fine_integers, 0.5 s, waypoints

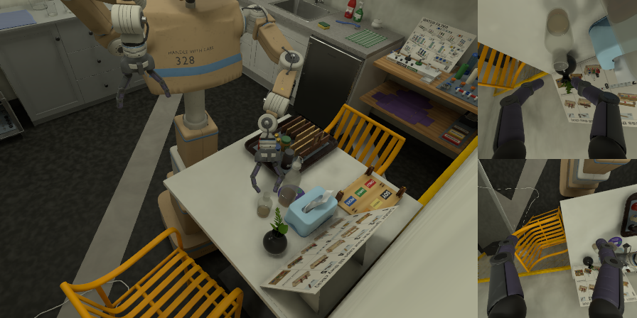R 338 -281 1405, 0 0 -100, 0 100 0, 126, tips 0 -74 146, 0 74 147. L 613 40 1110, 61 -27 -75, 41 91 0, 45, tips 0 31 146, 0 -30 147. Base. Camera 1134 -403 1947, -60 36 -72, 46 89 6
33767,-28068,140530,-1,31387,67,12610,0,-7441,14611,0,7372,14670,61250,3978,111021,5036,23696,-1915,4468,0,3089,14582,0,-3039,14668,0,0,0

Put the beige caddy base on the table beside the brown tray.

33633,-27971,140595,-1,31374,45,12610,0,-7436,14613,0,7360,14675,61156,4056,111073,5034,23694,-1913,4465,0,3087,14588,0,-3028,14684,-807,3839,-1835
